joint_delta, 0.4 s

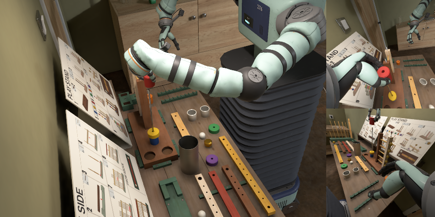R joints 44 94 -61 128 125 -29 9, 348 -210 201, -29 50 -82, 87 50 0, 56, tips 13 5 104, 18 74 105, 3 74 105. L joints 72 44 -37 67 140 -105 17, 539 131 331, -40 -22 -89, -49 87 0, 27, tips 13 -17 105, 17 -57 105, 3 -56 105. Torso joints 307. Base. Camera 691 941 882, -18 -75 -64, -95 30 -9

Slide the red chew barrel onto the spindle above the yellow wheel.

R500500500500501500499501t500499500i500499500m500500500 L500492500482491501485485t501488498i500508497m500503499 B500500500
